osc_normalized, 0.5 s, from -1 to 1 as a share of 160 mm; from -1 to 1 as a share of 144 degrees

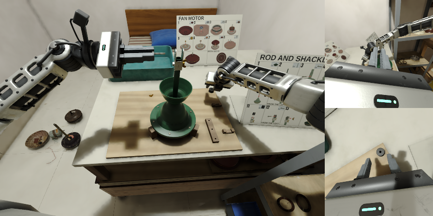R 681 -167 71, 56 -2 -83, -10 -99 -4, 46. L 441 92 345, 20 -98 0, -92 -19 -34, 9. Base. Head 8 49. Camera 117 11 513, 65 10 -75, 15 -99 0

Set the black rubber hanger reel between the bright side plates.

[0.026, -0.023, -0.051, -0.013, -0.020, 0.013, 0.17, 0.000, 0.000, 0.000, 0.000, 0.000, 0.000, 1.00, 0.000, 0.000, 0.000, 0.000, 0.000]
